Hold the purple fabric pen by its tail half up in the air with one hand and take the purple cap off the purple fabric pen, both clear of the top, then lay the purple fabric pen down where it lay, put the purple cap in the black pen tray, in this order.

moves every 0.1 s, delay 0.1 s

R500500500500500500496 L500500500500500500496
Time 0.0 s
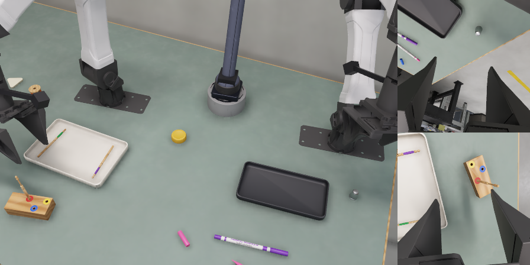C548 R419652376516592465463473411075 L582642374491594468598514514075

R505497499500494502500 L496498494499498502500
R512493497501486505495 L490494485498494504497
R521487495500474508500 L484492478498490507500
R530479491499463512496 L478490473500487510496
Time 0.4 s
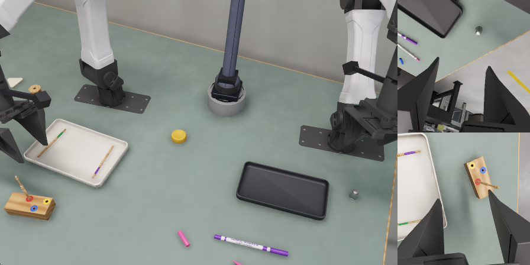C548 R421651375517592465467472410068 L582642374490595469598515515068

R537476488497453515500 L473488469501483511500
R545478488496445517497 L468488467502480513496
R553482488496439518500 L465488467503477514500
R557487488495436519496 L464489467504475515497
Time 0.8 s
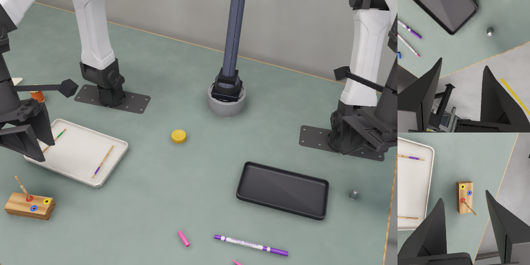C548 R432643369519592466510464407061 L576641368488595472594520528060

R557491487495435520500 L464489467505474516500
R557495486494434520496 L463489468505474516496
R557498484493434520500 L463490468506474517500
R558501483491433519497 L462490468506474517496
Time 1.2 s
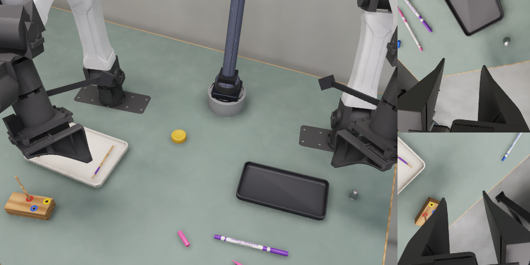C548 R452638363523593471566463435053 L568640360484596476583526549053

R559506482490433519500 L462490468506473517500
R560511482490433519496 L461490468506474517497
R562517476487433518500 L461490468506474516500
R565523466483433517497 L462489468506475516496
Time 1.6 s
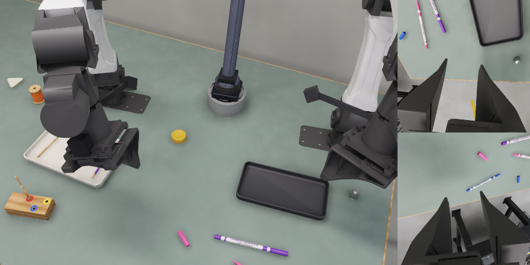C548 R472638357526593476595471491046 L560640354478595480567530568046

R564529463481434516500 L464489468506476515500
R561536462481435514496 L466488469505477515497
R557545468482438511500 L468488472504479514500
R552555478486442508500 L470489474504481513500
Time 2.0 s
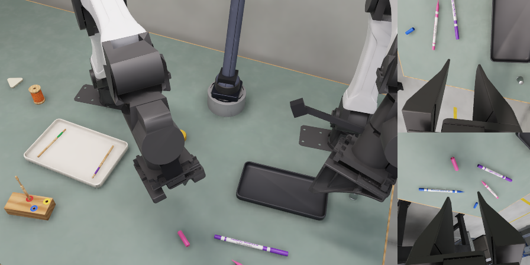C548 R493646350529594480585485551039 L552639347472594481549530582039

R545560485488447506500 L472489476504483512500
R538560486489452505500 L474490477503485511500
R529557486489459505500 L476491479503487510500
R519553486489465506500 L478491481502489509500
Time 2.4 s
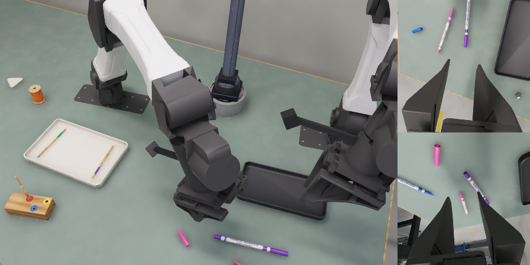C548 R505660347531594485553496585039 L547638343468593482534529589039

R513544486490472506500 L481490482502490509500
R509535487491478505500 L483490484501492508500
R507526488493484504500 L486491487
hold
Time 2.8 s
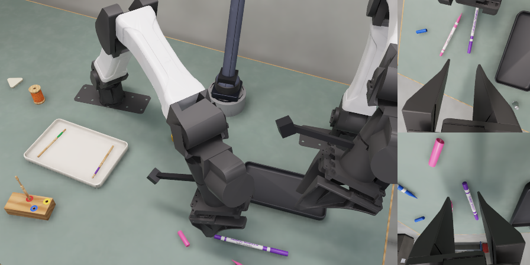C548 R509670345531594486531504595039 L544638340466592481524528593039

hold
hold
R503516499499497503490 L490493493
R512516498498500502500
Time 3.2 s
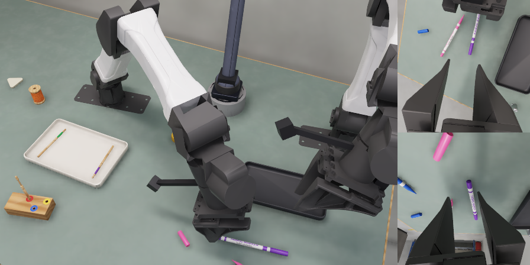C548 R509670343532593484526508596038 L543637339465592481522528593039

R522517498498503500500
R523527502500504501500
R518536505502504502500
R511537504
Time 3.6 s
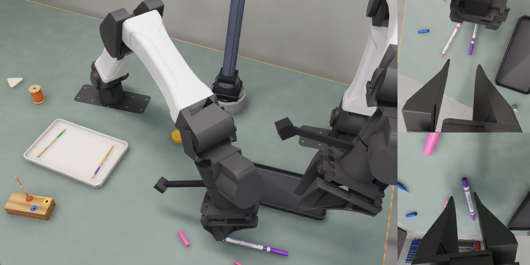C548 R514673344533593483526508596029 L543637339465592481522528594039

R504533501
R500527500501503503500
hold
hold
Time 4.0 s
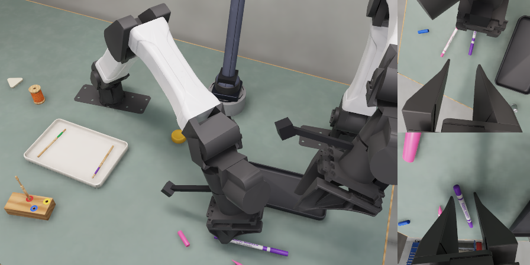C548 R516677344532593484527507596029 L543637339465592481522528594039

R500519499500502503471
hold
hold
hold
R499518501501501503500
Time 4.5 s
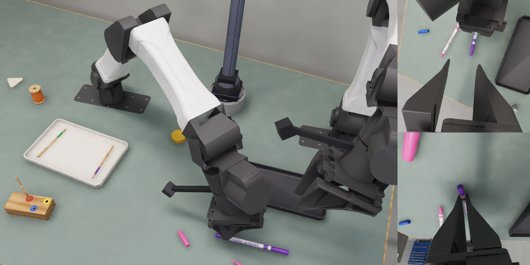C548 R516677344532593483528508596007 L543637339465592481522528594039

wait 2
R498485501499501501500
R496454501497500499500
R495432501495496497500
R493415499493491494500 L491495494499499503500
R490407494490487491500 L489503495501497502500
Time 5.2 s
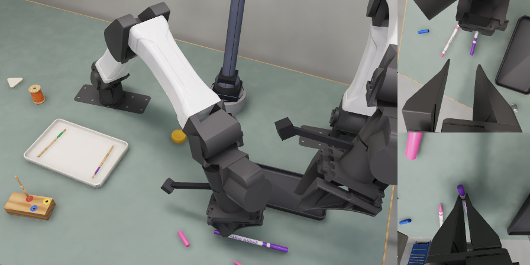C548 R515673344532594484528507596007 L543637339465592481522528594039

R486412493490485491500 L487511496502495500500
R482430494492486493500 L484515497503493500500
R481450497495488496500 L484517497503492500500
R486469503 L488518496503492500500
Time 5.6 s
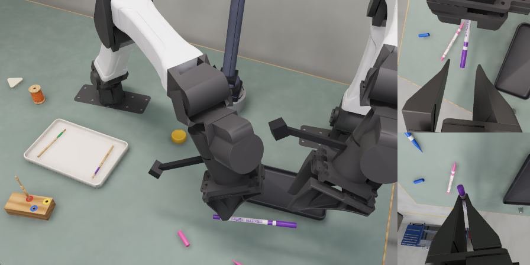C548 R512651340540589478519516597007 L540638339464591481520527594039

R493479507500493498500 L491516495
L494513494502494499500
L496511494501496499500
hold
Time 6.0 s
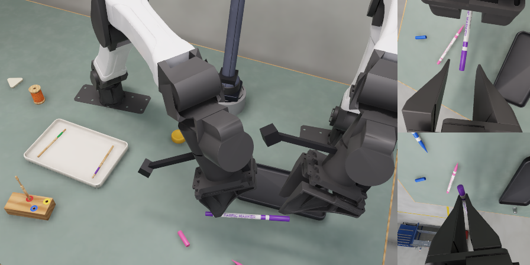C548 R509650341540590481514515598007 L537640339464591482515525596039

hold
L501509496500496502496
L503511496499495505491
L503520495501494505500
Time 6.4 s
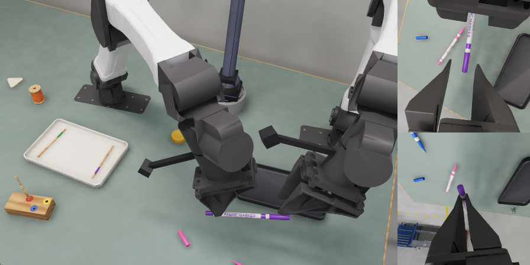C548 R510650341541590482513514598007 L537641338463591481514525596030

L502524494502495505500
L500519492500498504500
L499514492498501504500
L498510494498503503500
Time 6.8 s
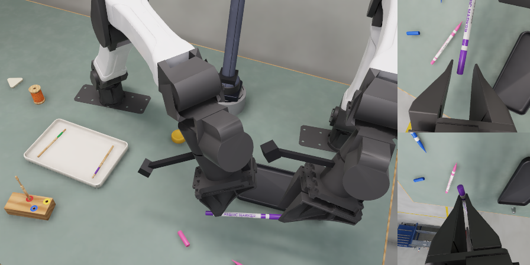C548 R510650341541590482513514598007 L538648338463591482510523597030

hold
hold
hold
L499506499500502502470
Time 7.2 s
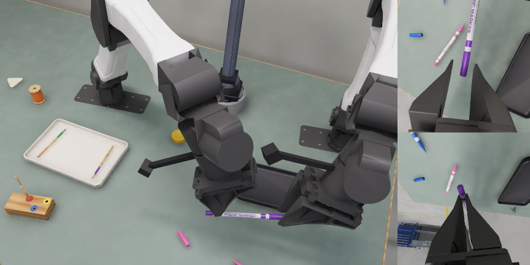C548 R510650341541590482513514598007 L538648337462590480511525596030

hold
L499507500501501501500
L500506499
hold
R500481501
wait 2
R481494504501502505500 L510506497500498496500
R463505507505506513500 L520507495500495491500
R451508510507508517500 L526509494500493488500
R442510514509509521500 L532511493500492485500
R435511517510510523500 L536512492500491483500
R428511518511511526500 L540514491500490482500
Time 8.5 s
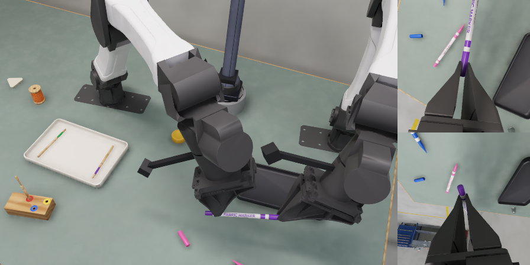C548 R508650341539590481514514598007 L538648337462590480511526596008

R423511520512512528500 L543515490500489480500
R421511521512512528500 L545515490500489480500
R440508519510509522500 L533510494
hold
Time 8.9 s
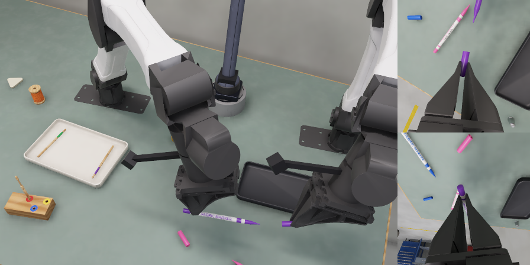C548 R496652343524596485519511598007 L546651335474594478507525597008

hold
hold
R516503499500501497500 L502500512503499500500
R541506492498502491500 L497499525506500504500
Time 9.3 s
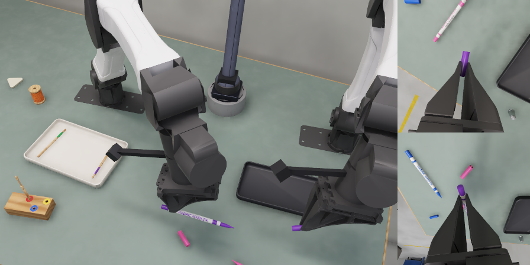C548 R489653346515598488521508597007 L549653335480595478506524597008

R562512489497503487500 L496499536508501506500
R578522488497503485500 L497500547509501507500
R576539494500503485500 L497501554511501508500
R563552502503504487500 L495503559511501509500
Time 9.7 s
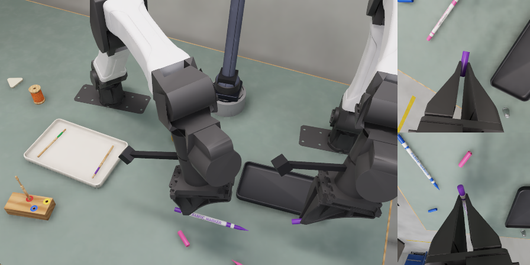C548 R499654344520597486523509597007 L549653340477595480507522597008

R546544501501505487500 L494507561512502510500
R532534499498505487500 L494511560511502510500
R522542499499504490500 L493515551509502511500
R517551500501503493500 L491517540506502511500
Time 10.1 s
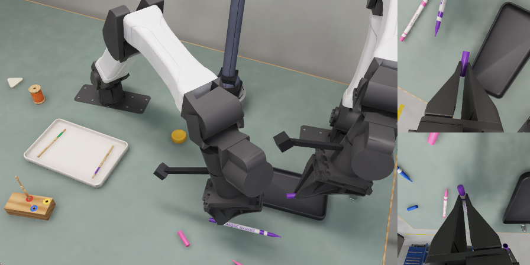C548 R513666345529595487525506597007 L549654354471595488507515599008

R515545499 L490518531505502510500
R513538498 L490517523503501510500
R512532497 L490513516501501509500
R510527498501500497500 L491509512500501508500
